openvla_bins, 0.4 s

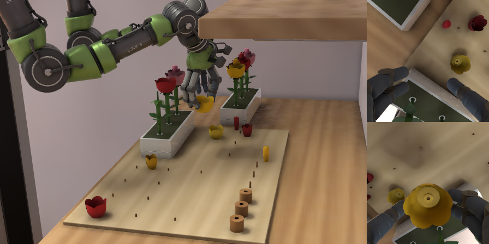R 53 -59 1399, 5 95 32, -71 25 -65, 51, tips 0 -35 145, 12 34 146, -12 34 146. L 68 -94 1553, 4 94 33, 30 30 -91, 51, tips 0 35 146, 12 -34 146, -12 -33 147. Base. Camera 546, -4 -95 -32

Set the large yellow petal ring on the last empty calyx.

74 85 114 129 115 124 73 128 128 128 128 128 128 128 128 128 137 151 113 131 184 147 103 128 128 128 128 128 128 128 128 128 128 128 128
